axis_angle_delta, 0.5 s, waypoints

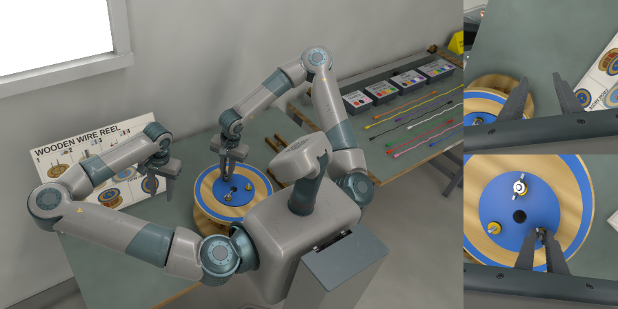R 454 -46 1023, 0 0 -100, 85 52 0, 18. L 453 216 1068, 0 0 -100, 78 63 0, 48. Base. Camera -363 559 2115, 57 -43 -69, -54 -84 8

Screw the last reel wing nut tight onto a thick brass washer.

right position: 0.0 0.0 -0.1; rotation: 0.00 -0.02 -1.00 21.1; gripper: 0.8
left position: 0.0 0.0 0.0
base: 0.0 0.0 0.0
